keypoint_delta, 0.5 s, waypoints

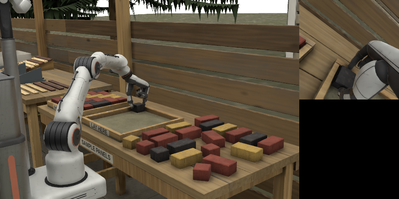R -87 570 2152, 1 100 -1, 80 0 60, 41, tips 21 24 176, 22 108 178, 9 64 89, -14 61 79, -31 60 72. Base. Camera 630, -1 25 97, 100 3 0

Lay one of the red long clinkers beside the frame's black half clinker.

R530450450505500504495500496t501508499i500497499m500498514r500496513l501496511 B500500500
